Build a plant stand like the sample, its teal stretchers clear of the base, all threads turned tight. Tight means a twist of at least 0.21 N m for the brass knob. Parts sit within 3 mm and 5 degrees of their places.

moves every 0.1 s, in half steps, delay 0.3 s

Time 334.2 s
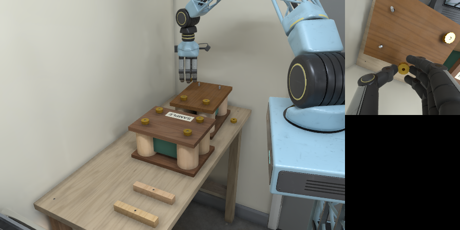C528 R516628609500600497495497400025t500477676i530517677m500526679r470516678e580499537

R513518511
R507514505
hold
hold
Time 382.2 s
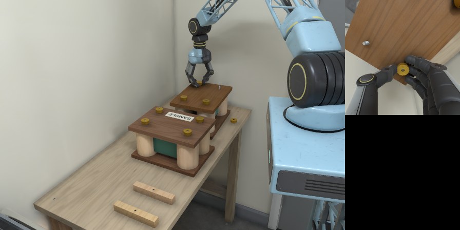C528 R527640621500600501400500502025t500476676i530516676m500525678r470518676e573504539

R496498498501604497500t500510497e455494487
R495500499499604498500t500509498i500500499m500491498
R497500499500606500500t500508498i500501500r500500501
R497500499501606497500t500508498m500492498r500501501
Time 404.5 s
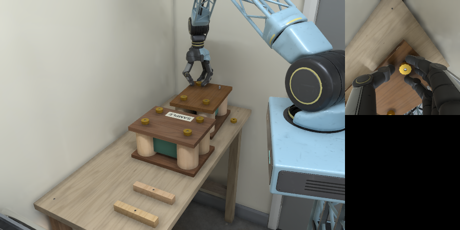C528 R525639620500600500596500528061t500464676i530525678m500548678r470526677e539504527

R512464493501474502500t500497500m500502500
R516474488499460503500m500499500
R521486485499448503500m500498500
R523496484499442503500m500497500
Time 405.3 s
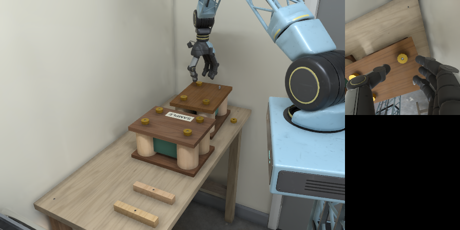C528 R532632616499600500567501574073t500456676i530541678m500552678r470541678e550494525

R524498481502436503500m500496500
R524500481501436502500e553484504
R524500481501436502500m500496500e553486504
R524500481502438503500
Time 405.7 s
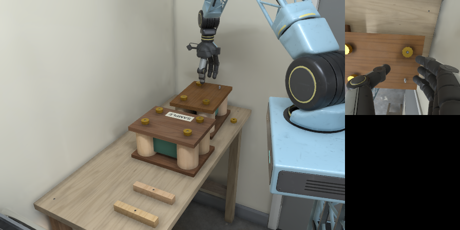C528 R536632613497600500533501594070t500456676i530541678m500550678r470541678e559490525

R522498482502438503500m500497500
R521498481502436503500m500497500
R521500481502436503500m500496500
R524500481504436502500m500496500
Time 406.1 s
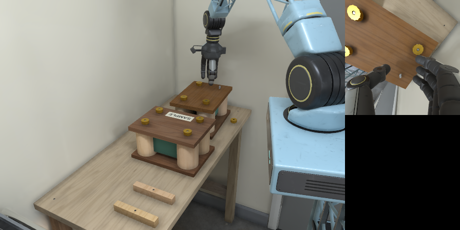C528 R541631609495600501482499598066t500456676i530541678m500546678r470541678e569487525

R524500481504438502500
R522500482504438502500
R522500482504436502500
R522500482504436502500
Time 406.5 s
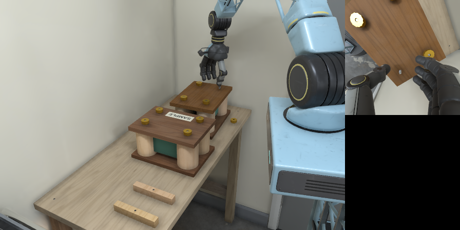C528 R545632606494600501445496584063t500456676i530541678m500542678r470541678e578484525

R524500481504436502500
R524500481505438501500
R524500481506438503500
R521498481506438503500
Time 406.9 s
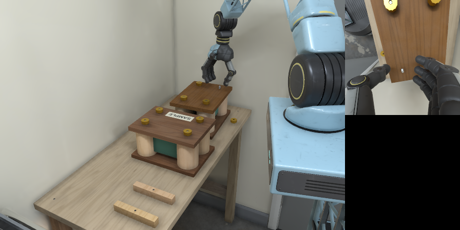C528 R550632602492600501411492546062t500456676i530541678m500542678r470541678e588483525

R524500481506436503500e560500495
R522500482505436501500e560502495
R524500481505436501500
R522498482506438503500
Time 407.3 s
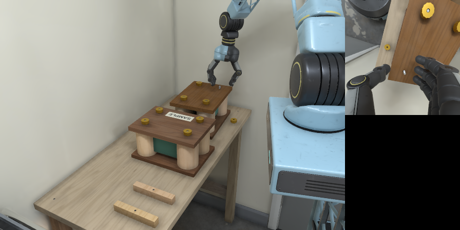C528 R554632598490599502401490508062t500456676i530541678m500542678r470541678e599482523

R523500480508438502500
R524500481508438502500
R522500482508436502500
R522500482508436502500
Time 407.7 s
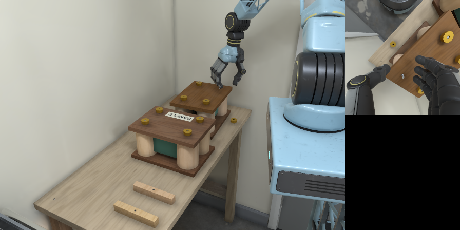C528 R559632595488599502408490463062t500456676i530541678m500542678r470541678e610483522

R522500482508438502500
R521502481508438502500e532500488
R520510483508442502500e509496492
R517524485507450500500e507502500
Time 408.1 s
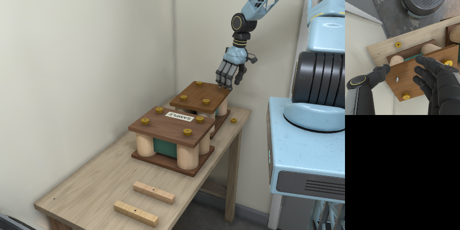C528 R564632591486599503433493426062t500456676i530541678m500542678r470541678e621484520

R512548488505464501500e511522519
R509574492503476501500e510540533
R505598497502488499500e499556549
R501610497e488562555
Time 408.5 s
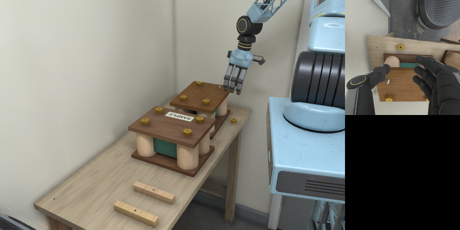C528 R568636588484599503463497407062t500456676i530541678m500542678r470541678e623485521

R499604498e481560555
R500590500e481552546
R500564500e484538532
R502540499e488524519
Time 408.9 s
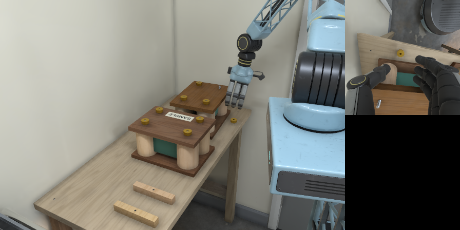C528 R568660588485599502469497405062t500456676i530541678m500542678r470541678e622497531

R501518497
hold
hold
hold
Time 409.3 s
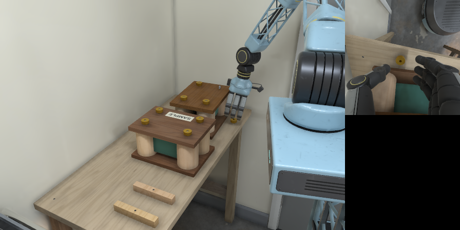C528 R568668588485599503468498405062t500456676i530541678m500542678r470541678e620504536

hold
hold
hold
R500498500
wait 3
R500506504
R501514506
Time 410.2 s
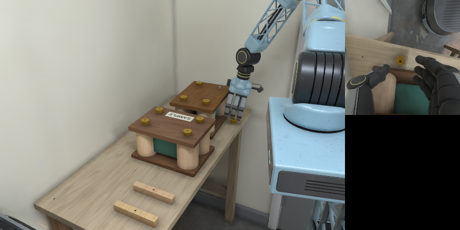C528 R568667588485599503468498405062t500456676i530541678m500542678r470541678e620503536

R502524508
R504530507
R503534505
R501530502
R500524500
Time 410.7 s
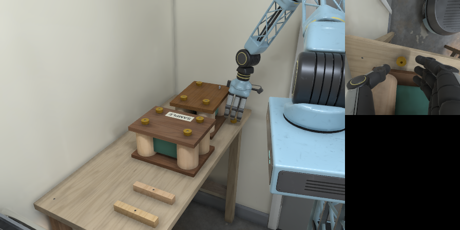C528 R568672589485599503468498405062t500456676i530541678m500542678r470541678e619507538

R500516500
R500510500
hold
hold
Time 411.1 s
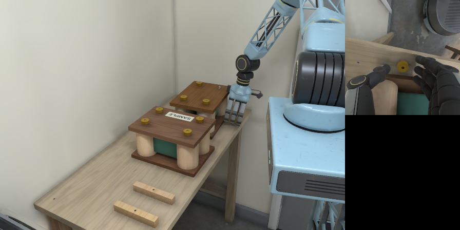C528 R569676590485599503468498405062t500456676i530541678m500542678r470541678e619511541

Rt500502500i500498500m500498500r500498500
R500502500t500505500i500495500m500494500r500495500
R500504500t500509500i500491500m500491500r500491500
R500506500t500511500i500488500m500489500r500489500
Rt500512500i500488500m500488500r500488500
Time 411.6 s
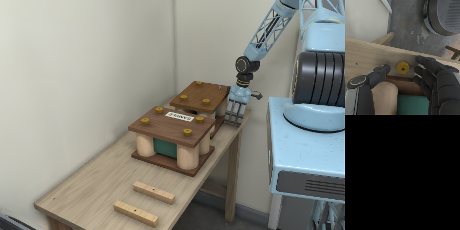C528 R569677590485599503468498405059t500457676i530541678m500540678r470540678e618511541

R501508502t500512500i500487500m500488500r500488500
Rt500512500i500487500m500488500r500489500
Rt500505500i500487500m500494500r500495500
Rt500500499i500486500m500499500r500495500
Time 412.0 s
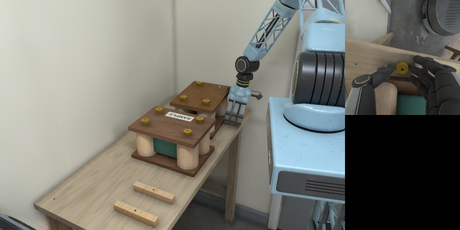C528 R569677589485599501468497405031t500471676i530535679m500525678r470525678e618511541

Rt500502499i500498499m500497499r500499500
Rt500513496i500497498m500491497r500495498
Rt500523491i500492496m500486495r500491496
Rt500529488i500486496m500483494r500487495
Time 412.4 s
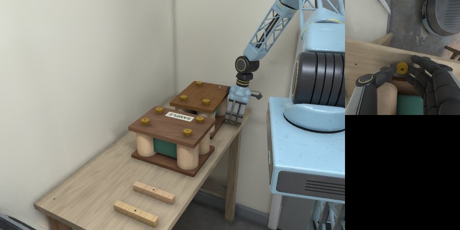C528 R569677589485599501468496405027t500473676i530530679m500523679r470520678e618511541

Rt500526489m500480493
Rt500521491i500492498m500477492
Rt500518493i500495499m500472491
Rt500516494i500498500m500472491r500499500
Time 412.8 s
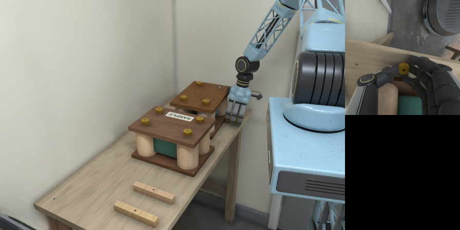C528 R569678590485599502468498405023t500482673i530520675m500528679r470509674e618512541

Rt500514494m500473491r500501500
R499504498t500513495i500502501m500474492r500502501
R499498498t500512496m500475492
R499488498t500511496i500503501r500502501
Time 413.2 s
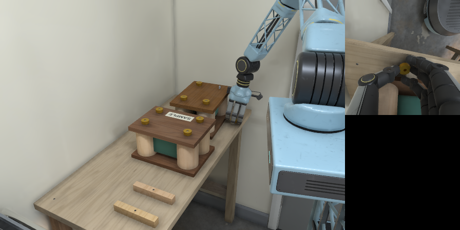C528 R569678590485599503468498405023t500482673i530516674m500529679r470507673e618511541

R499466498t500511496m500476492r500502501
R500442500i500501501m500475493r500501501
R500418500m500476493
R499406498t500511496
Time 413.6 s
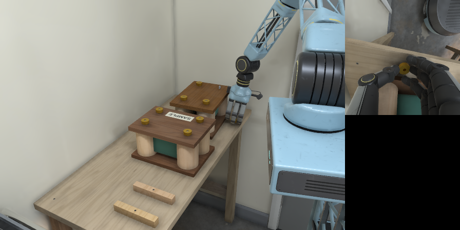C528 R569675590485599503468498405024t500481674i530518675m500528680r470509674e619509540

R498394501t500510497m500480494
R498390501t500509497i500501500m500481494r500501500
R492396507498498501500t500508497i500502500m500482494
R483410515498496501500t500507498r500502501
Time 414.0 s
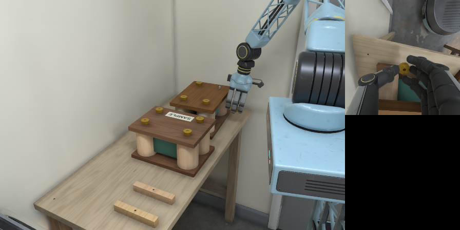C528 R569654590485599503468498405024t500480675i530518676m500527680r470510675e622497531

R465432532498492501500i500502501m500480494r500502501
R447452547500488500500m500480493
R430464559500484500500t500509497
R426470564500484500500t500509497m500482494
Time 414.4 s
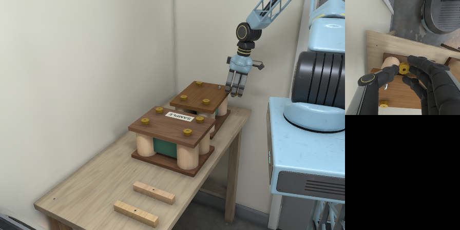C528 R565638593485599503471498404024t500479675i530520676m500527680r470511675e623488524

R434472557500486500500t500509497m500484495
R450480545500488500500t500508497
R471494529501492502500
R487510514501496502500m500483495
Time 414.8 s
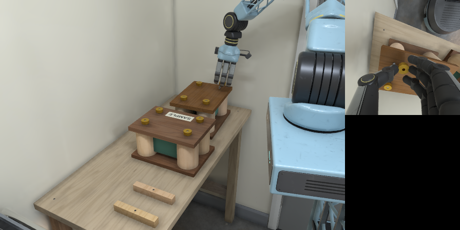C528 R551631604485599500481498402024t500478676i530521677m500526680r470512676e617494530

R500516504m500482495
R503512501
R502506499
hold
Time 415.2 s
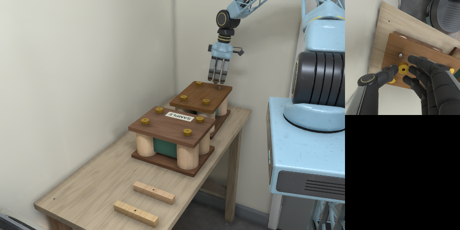C528 R547632609484599500485497401024t500478676i530521677m500525680r470512676e615497533

hold
hold
R507502500
R515504503
R524504502
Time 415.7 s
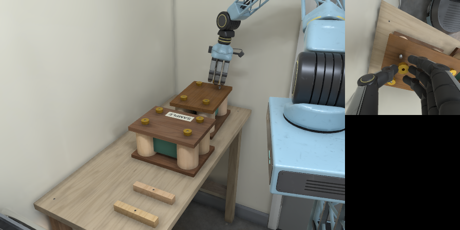C528 R548632609484599500485498401024t500477676i530521677m500525680r470512676e615497533

R527504503
R524506502
R520508502
R510510501
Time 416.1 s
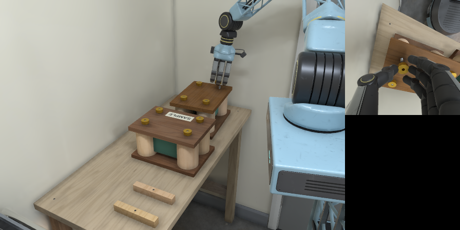C528 R552633609484599500485498401024t500477676i530521677m500525680r470512676e618498533

R501508502
R496508500
R496508500
R497510499
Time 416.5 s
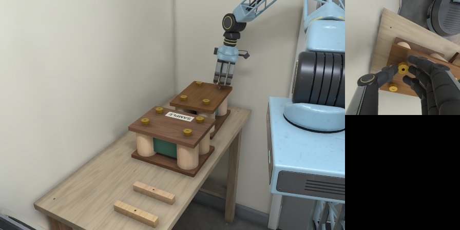C528 R554635610484599500485498401024t500477676i530521677m500525680r470512676e619499533

R497512499
hold
R499510498t500510497m500482494
Rt500511497
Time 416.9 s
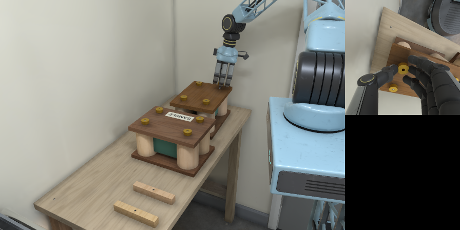C528 R554636610484599500485498401024t500477676i530521677m500525679r470512676e618500534

Ri500499499
Rr500499500
R499506498
R499502498
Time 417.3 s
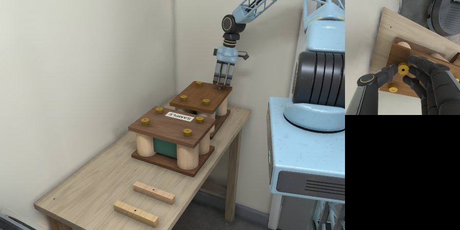C528 R554636610484599500485498401024t500477676i530521676m500524679r470512676e618500534

R497496499
R493490500
R486486499
R481486499
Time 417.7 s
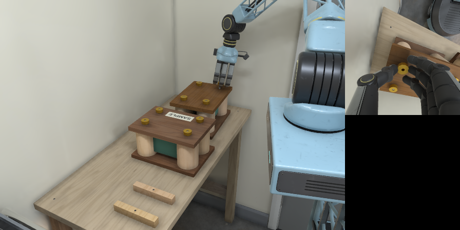C528 R554636610484599500485498401024t500477676i530520676m500524679r470511676e618499534

R481488499t500511497i500501501m500484495r500501501
R486492499
R493494500t500510497
R497498499t500509497i500501500m500485495r500501500
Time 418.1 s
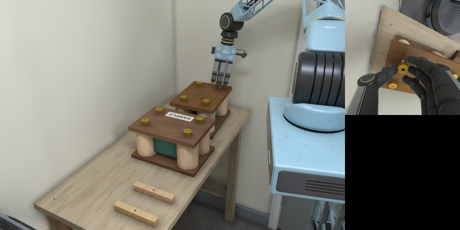C528 R550633610484599500485498401024t500477676i530520676m500524679r470511676e616498533

Rt500508497i500501500m500486495r500501500
Rt500507498i500502500m500486496r500502500
R502500499m500487496
R509500499m500486496
R514504501t500508497m500485495
